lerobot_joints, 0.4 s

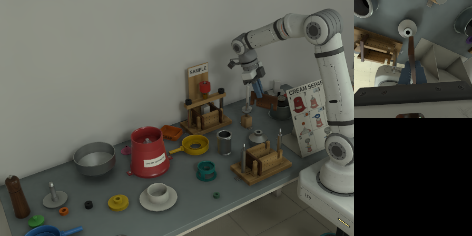R joints 84 16 103 -10 78 -16, 66 -426 245, -21 27 -94, -89 -45 7, 9. Torso joints 420. Base. Camera 1117 695 1065, -43 -74 -52, -84 53 -6
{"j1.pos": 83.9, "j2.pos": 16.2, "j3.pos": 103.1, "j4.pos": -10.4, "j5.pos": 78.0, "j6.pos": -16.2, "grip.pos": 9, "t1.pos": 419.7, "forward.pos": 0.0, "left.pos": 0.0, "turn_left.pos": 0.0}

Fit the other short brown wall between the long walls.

{"j1.pos": 82.3, "j2.pos": 8.3, "j3.pos": 114.3, "j4.pos": -1.7, "j5.pos": 78.2, "j6.pos": -0.1, "grip.pos": 0, "t1.pos": 419.7, "forward.pos": 0.1, "left.pos": 0.0, "turn_left.pos": 0.0}
